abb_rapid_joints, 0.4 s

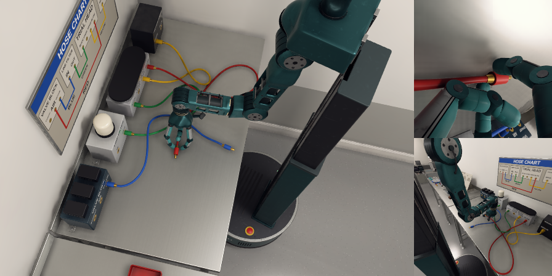R joints -24 3 95 -4 -98 -88, 346 200 9, -20 55 -81, -29 76 58, 31, tips 0 29 105, 19 11 152, -18 11 153. Torso joints 839. Base. Camera 5 755 1440, 16 -40 -90, -88 -47 5
MoveAbsJ [-23.5,3.3,95.2,-4.3,-98.4,-87.6], vmax, fine, tool0;
g_MoveTo 31.5;
Set_thumb [0.0,29.2,104.8];
Set_index [18.9,10.9,152.2];
Set_middle [-18.2,10.5,152.8];
Set_torso [838.5];
Set_base [0.0,0.0,0.0];

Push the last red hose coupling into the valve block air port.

MoveAbsJ [-23.6,3.4,98.7,-4.5,-102.1,-87.9], vmax, fine, tool0;
g_MoveTo 30.0;
Set_thumb [0.0,29.2,106.7];
Set_index [18.9,10.9,152.4];
Set_middle [-16.8,10.1,151.8];
